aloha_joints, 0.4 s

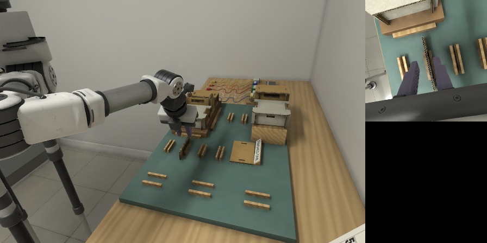R joints 76 93 -95 124 -80 60 -22, 665 -9 88, 17 39 -90, 92 -39 0, 26. Torso joints 647. Base. Camera 642 -669 481, 3 88 -47, 100 -6 -7
[1.322, 1.632, -1.655, 2.163, -1.405, 1.052, -0.378, 0.23, 0.647, 0.000, 0.000, 0.000]

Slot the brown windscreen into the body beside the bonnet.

[1.324, 1.628, -1.664, 2.159, -1.409, 1.055, -0.393, 0.23, 0.647, 0.000, 0.000, 0.000]
